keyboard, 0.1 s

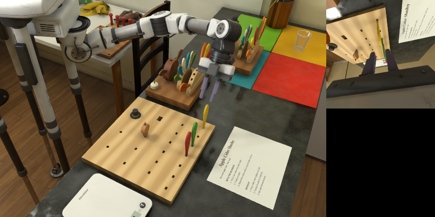R 160 670 781, -25 86 -44, 88 1 -48, 26. Base. Camera 844, 1 68 73, 100 -2 0

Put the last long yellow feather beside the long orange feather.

> f3 s1
